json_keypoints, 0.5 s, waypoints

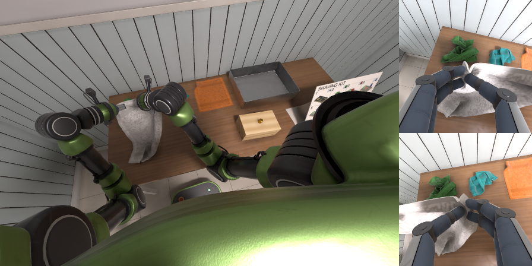R 527 51 338, 67 0 -75, -7 -99 -7, 0, tips 0 -9 142, 12 8 145, -12 8 144. L 528 210 337, 66 0 -75, 5 -100 5, 0, tips 0 7 142, 12 -8 145, -12 -8 145. Base. Camera 92 -18 835, 41 -13 -90, -31 -95 0
{"right": {"points": [447.4, 50.6, 427.5, 528.1, 60.7, 338.6, 526.6, 40.8, 337.3], "thumb": [0.0, -8.9, 142.4], "index": [11.5, 8.0, 144.7], "middle": [-11.5, 7.6, 144.2]}, "left": {"points": [448.0, 210.4, 426.3, 528.3, 200.4, 337.1, 527.2, 220.4, 336.1], "thumb": [0.0, 6.5, 142.1], "index": [11.5, -7.8, 144.8], "middle": [-11.5, -7.8, 144.7]}, "base": [0.0, 0.0, 0.000]}

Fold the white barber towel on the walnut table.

{"right": {"points": [458.2, 24.8, 489.3, 552.3, 34.8, 414.9, 551.3, 14.9, 413.6], "thumb": [0.0, 5.3, 135.3], "index": [11.5, -2.7, 140.2], "middle": [-11.5, -3.2, 139.5]}, "left": {"points": [456.8, 184.0, 488.5, 550.9, 174.1, 414.0, 549.8, 194.0, 412.6], "thumb": [0.0, -6.3, 135.5], "index": [11.5, 3.6, 139.4], "middle": [-11.5, 4.3, 139.4]}, "base": [-0.1, 0.1, 0.000]}
